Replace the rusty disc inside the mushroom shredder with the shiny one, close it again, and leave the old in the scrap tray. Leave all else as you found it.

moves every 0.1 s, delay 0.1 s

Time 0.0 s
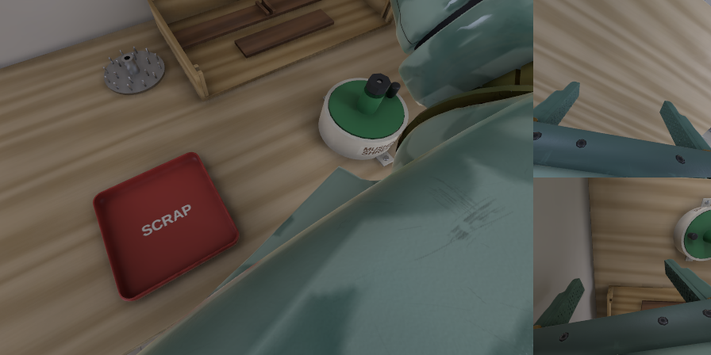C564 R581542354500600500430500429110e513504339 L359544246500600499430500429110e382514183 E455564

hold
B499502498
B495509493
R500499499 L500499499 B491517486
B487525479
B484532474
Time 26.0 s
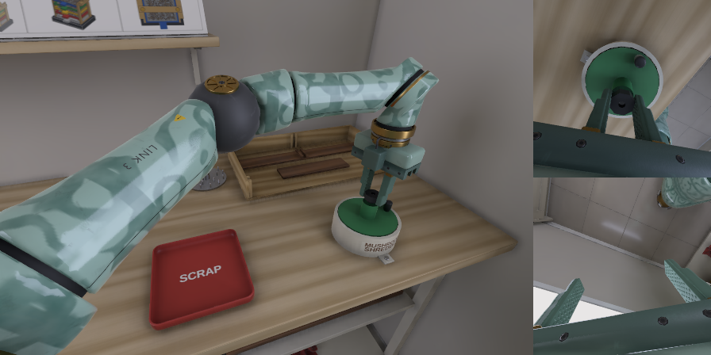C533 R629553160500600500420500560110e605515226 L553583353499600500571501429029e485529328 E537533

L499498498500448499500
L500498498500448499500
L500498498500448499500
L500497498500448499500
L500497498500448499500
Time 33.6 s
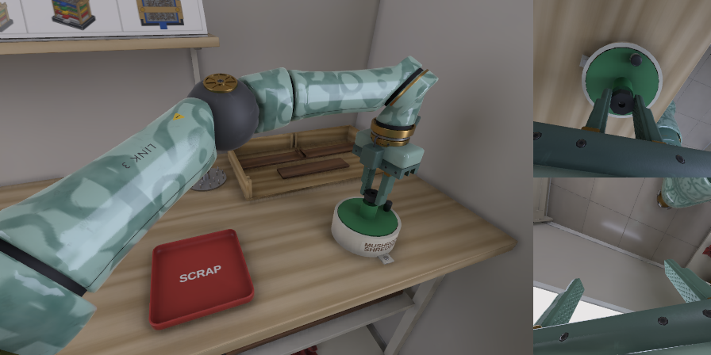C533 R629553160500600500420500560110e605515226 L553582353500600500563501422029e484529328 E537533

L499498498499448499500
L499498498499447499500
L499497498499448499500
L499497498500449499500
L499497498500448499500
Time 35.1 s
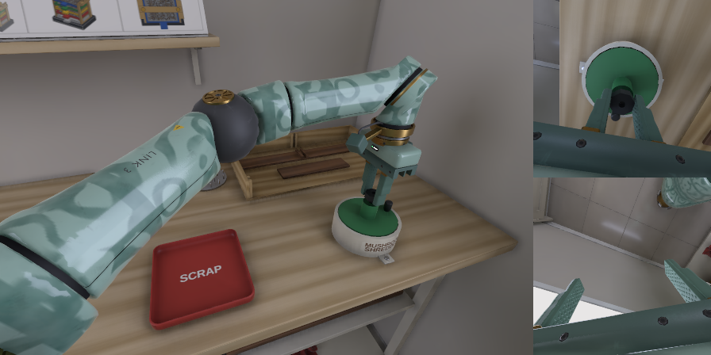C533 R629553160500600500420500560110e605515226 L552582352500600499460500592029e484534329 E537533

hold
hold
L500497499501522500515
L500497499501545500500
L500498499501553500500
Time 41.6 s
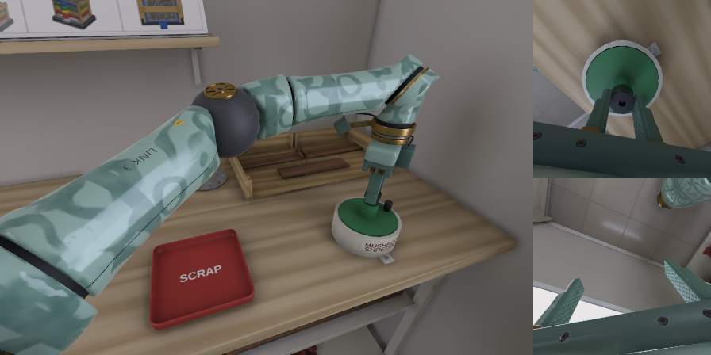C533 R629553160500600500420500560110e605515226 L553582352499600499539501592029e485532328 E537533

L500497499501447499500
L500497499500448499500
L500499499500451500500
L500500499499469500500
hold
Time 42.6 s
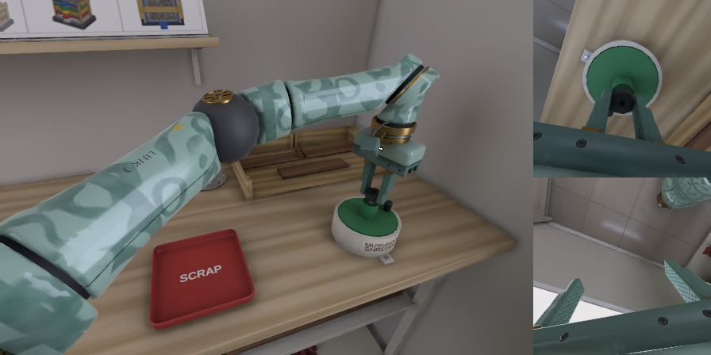C533 R629553160500600500420500560110e605515226 L553581352500600500446500584029e484534329 E537533

L492478506500509500500
L485486513500519500500
L478496521500529500500
L472504526500536500500
L469511529501539500500
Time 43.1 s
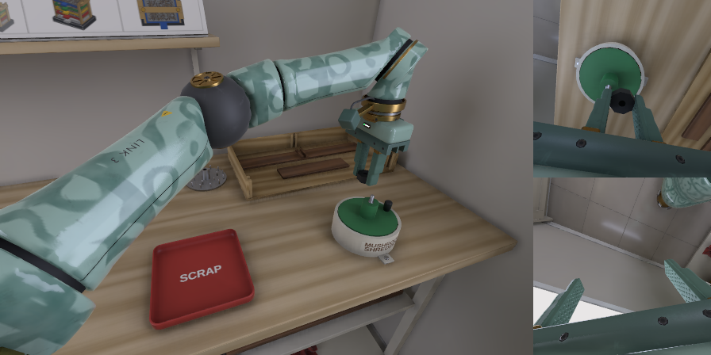C533 R629553160500600500420500560110e605515226 L545574360500600500477500597029e478528331 E537533

L468518530501541500500
L472526527500537501500
L476533524500532501500
L483537517501524500500
L487539512501517500500
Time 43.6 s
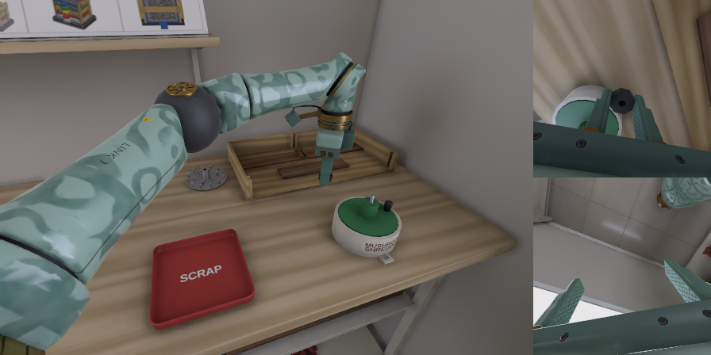C533 R629553160500600500420500560110e605515226 L531585373500600499539501592029e470533335 E537533

L491530508501511500500
L494520505500507500500
L497510502500504500500
hold
hold
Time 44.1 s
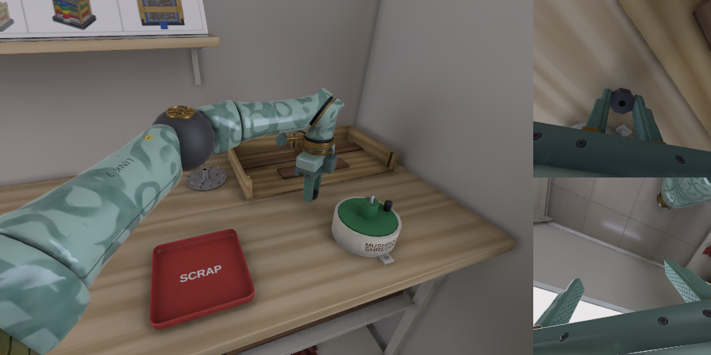C533 R629553160500600500420500560110e605515226 L527600378500600500557500582029e467541337 E537533

L500506499
L500512500
L500512500
L500508500
L500506499
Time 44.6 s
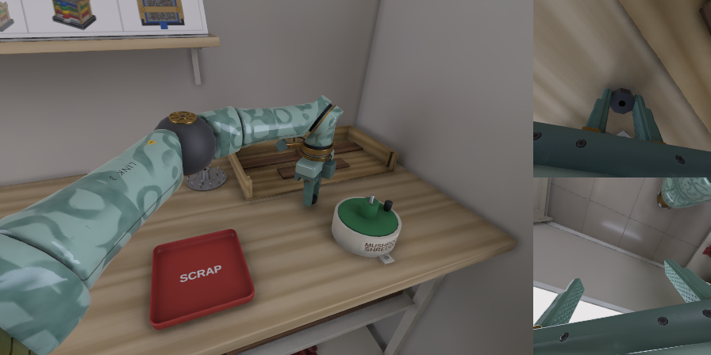C533 R629553160500600500420500560110e605515226 L527605378500600500557500582029e468544337 E537533

L500505499
L500503500
hold
hold
L500500500
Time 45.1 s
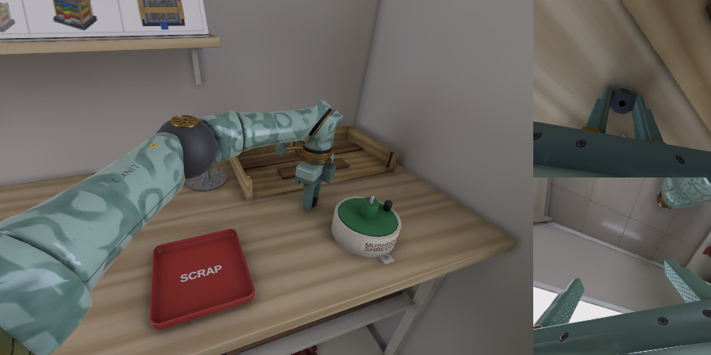C533 R629553160500600500420500560110e605515226 L527606378500600500557500582029e468544337 E537533

hold
hold
hold
L500500500500500500515
hold
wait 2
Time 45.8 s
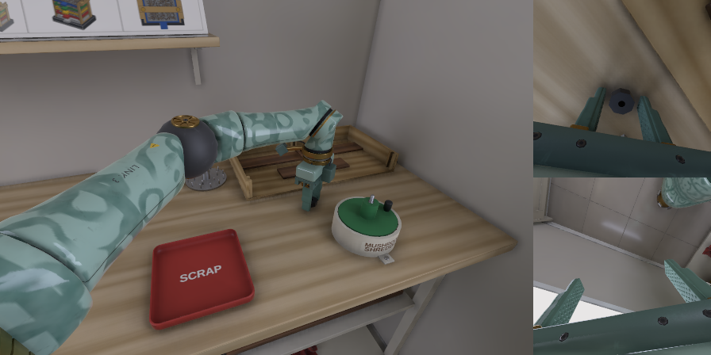C533 R629553160500600500420500560110e605515226 L527606378499600500557500582044e468544337 E537533

L499495499
L499486499
L500477499500500499503
L501472497
L504467494
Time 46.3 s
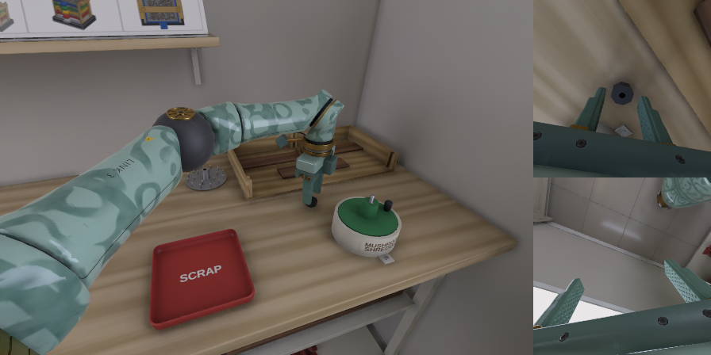C533 R629553160500600500420500560110e605515226 L527597377500600500557500582047e467540337 E537533

L509462490
L515461485
L520464480
L525470475
L529478471
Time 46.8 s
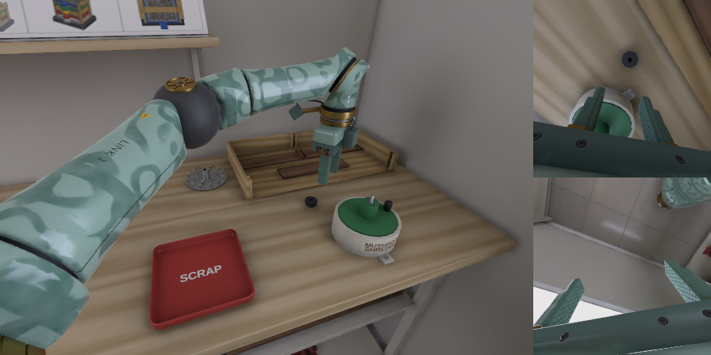C533 R629553160500600500420500560110e605515226 L537578368500600500557500582047e473529333 E537533

L530486470
L529492470
L526497473
L520499480
L512500488
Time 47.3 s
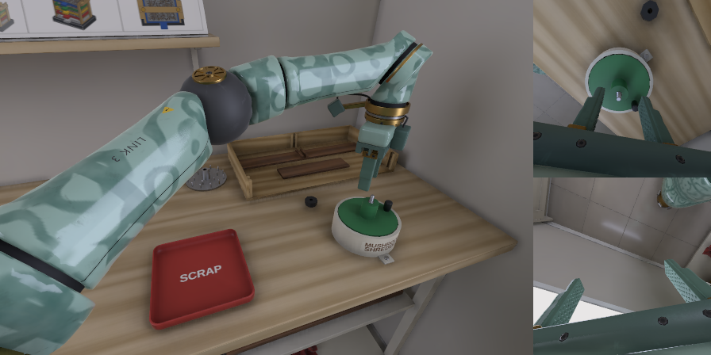C533 R629553160500600500420500560110e605515226 L550574354500600500557500582047e482527329 E537533

L505500495
hold
hold
L499511499
L499523499
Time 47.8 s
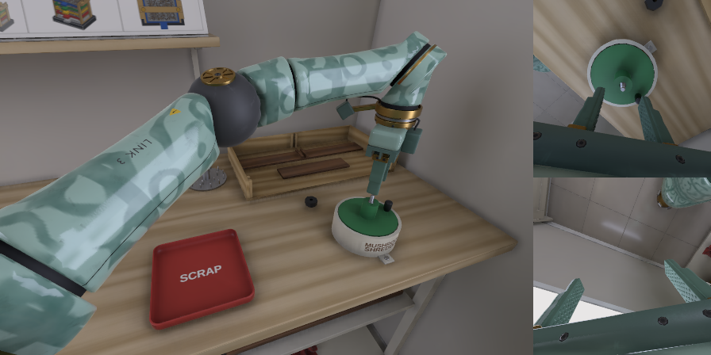C533 R629553160500600500420500560110e605515226 L553576352500600500557500582047e485528328 E537533

L499529501
L499529501
L499524499
L500516499
L500508500
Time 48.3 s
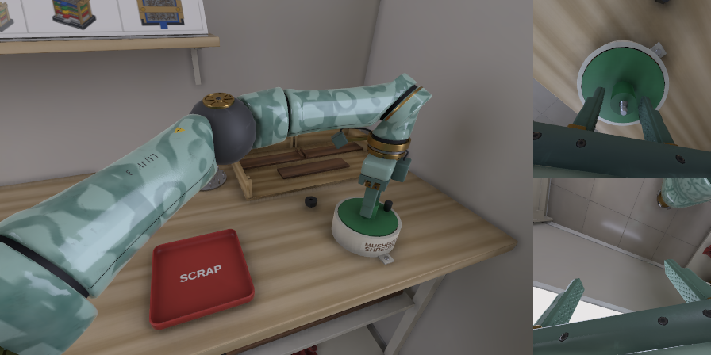C533 R629553160500600500420500560110e605515226 L552590352500600500557500582047e483535330 E537533

hold
hold
L499500499500500500460
L499500499500500500460
L499500499500500500469
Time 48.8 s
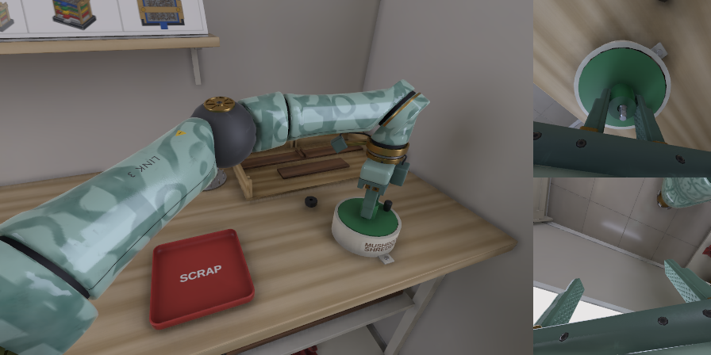C533 R629553160500600500420500560110e605515226 L552591352500600500557500582031e483536330 E537533

hold
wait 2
L499488499
L499475499
L500467499
L500466498
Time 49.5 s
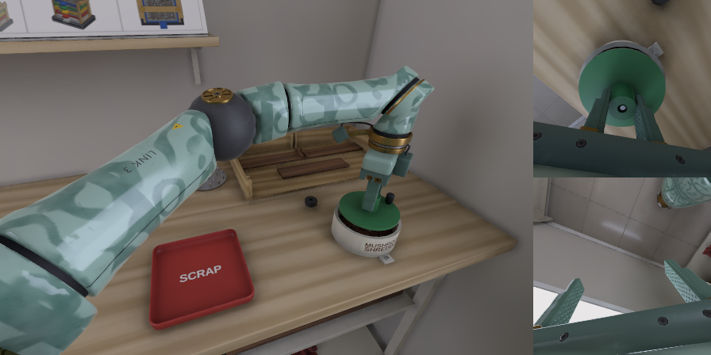C533 R629553160500600500420500560110e605515226 L552582352500600500557500582031e484531329 E537533

L499465499
L498466500
L494470499
L489474499
L478484500
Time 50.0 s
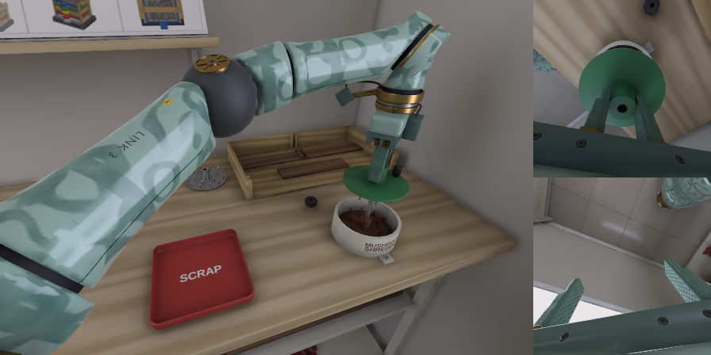C533 R629553160500600500420500560110e605515226 L550566352500600500557500582031e483521327 E537533

L467495500
L458503500
L454508500
L455517500
L459525500499500501500
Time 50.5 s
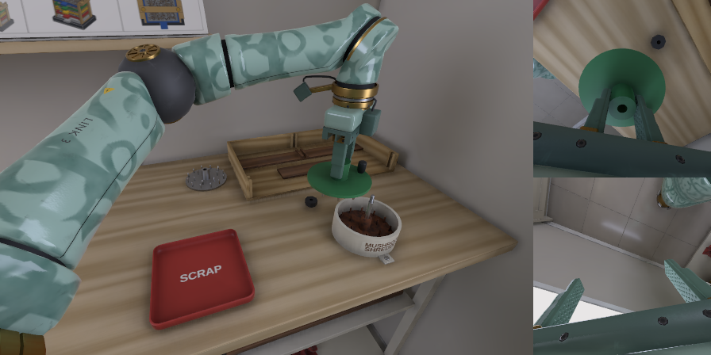C533 R629553160500600500420500560110e605515226 L529568353501600501557499582031e459523335 E537533

L463532501
L466535500
L469535500
L473532500
L480525500
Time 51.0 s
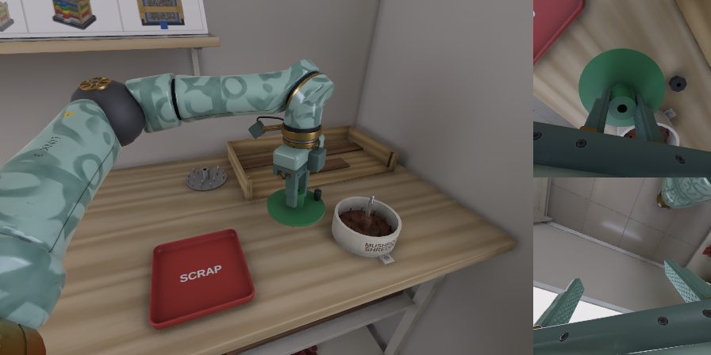C533 R629553160500600500420500560110e605515226 L511587353500600500557500582031e440533338 E537533

L487517499
L493507499
hold
hold
hold
L500506500
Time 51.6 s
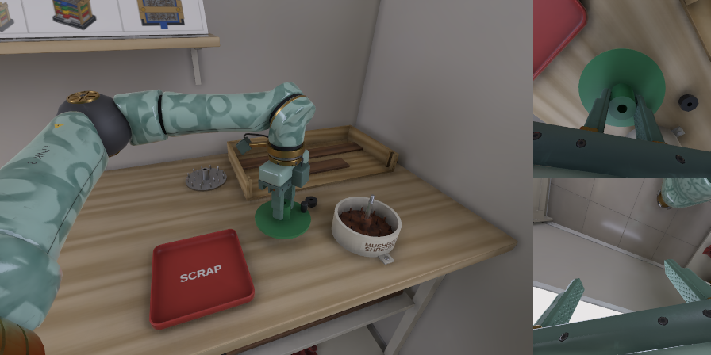C533 R629553160500600500420500560110e605515226 L507592353500600500557500582031e436536338 E537533

L500513499
L500512499
L500508500
L500506500
L500505499
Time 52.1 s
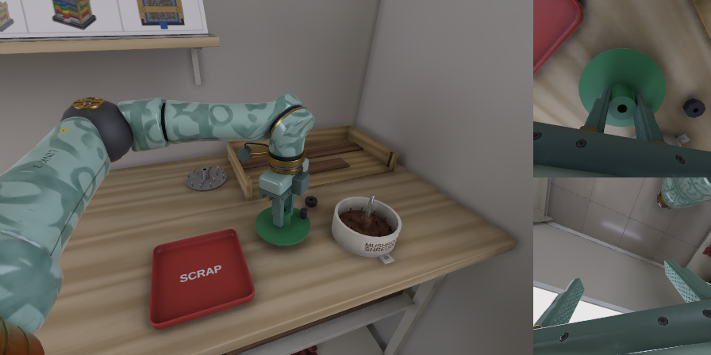C533 R629553160500600500420500560110e605515226 L507597353500600500557500582031e437539338 E537533

L500503499
hold
hold
L500499500
hold
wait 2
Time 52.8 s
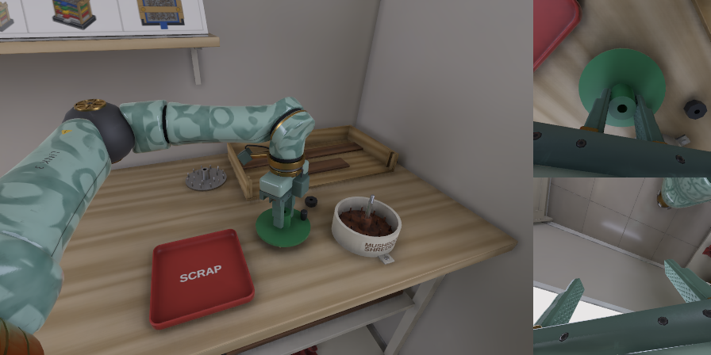C533 R629553160500600500420500560110e605515226 L508598353500600500557500582031e437539338 E537533

L499500499500500500516
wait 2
L500499500
hold
L500492500
L500482499500500500486
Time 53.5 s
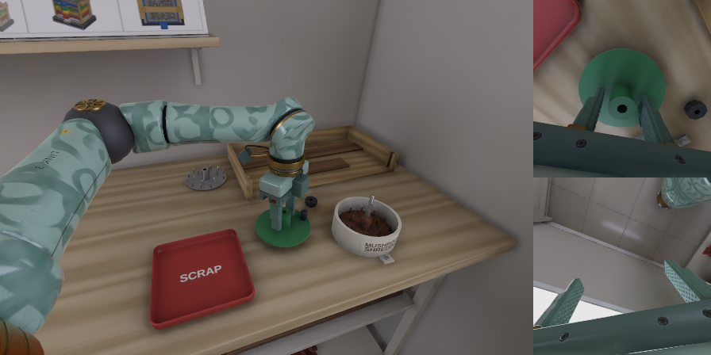C533 R629553160500600500420500560110e605515226 L508598353500600500557500582047e437539338 E537533

L502473499
L505469499
L515472499
L527479499
L537482500
